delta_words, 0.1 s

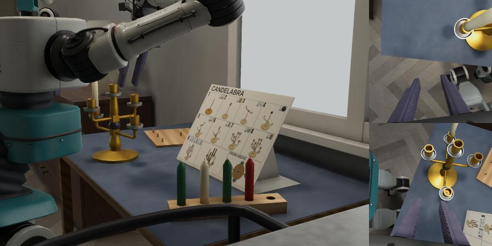R -164 122 1237, -28 90 34, 77 0 64, 37. L -469 183 1512, 0 100 0, 70 0 -71, 44. Base. Camera 401, 0 19 98, 100 0 0

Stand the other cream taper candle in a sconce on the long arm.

R right 29 down 8 near 47 tipnear 3 ccw 5 tipright 2 L right 0 tipaway 0 B500500500
